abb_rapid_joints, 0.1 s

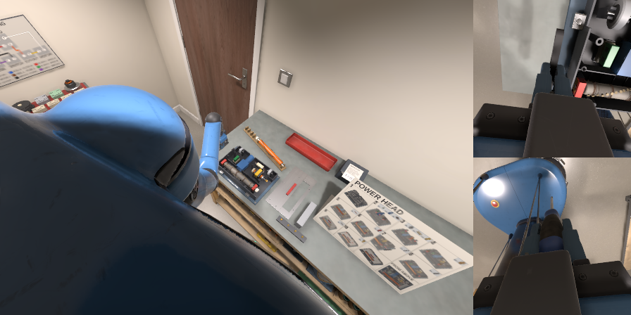R joints 4 -42 108 0 -66 1, 139 -220 798, 0 0 -100, -9 -100 0, 30. L joints 43 21 76 4 -92 -42, 463 544 932, 11 0 -99, 0 -100 0, 8. Torso joints 814. Base. Head 44 56. Camera 81 49 1728, 40 39 -83, 69 -72 0
T_ROB_R: MoveAbsJ [4.2,-42.2,108.0,0.1,-65.7,0.7], vmax, fine, tool0;
T_ROB_R: g_MoveTo 29.8;
T_ROB_L: MoveAbsJ [42.5,21.1,75.6,4.3,-91.9,-42.1], vmax, fine, tool0;
T_ROB_L: g_MoveTo 7.9;
Set_torso [814.4];
Set_base [0.0,0.0,0.0];
Set_head [43.9,56.1];

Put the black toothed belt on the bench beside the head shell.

T_ROB_R: MoveAbsJ [4.4,-42.2,108.0,0.1,-65.7,0.5], vmax, fine, tool0;
T_ROB_R: g_MoveTo 0.1;
T_ROB_L: MoveAbsJ [45.7,25.3,64.3,4.0,-85.5,-45.3], vmax, fine, tool0;
T_ROB_L: g_MoveTo 0.0;
Set_base [0.1,-0.1,0.0];
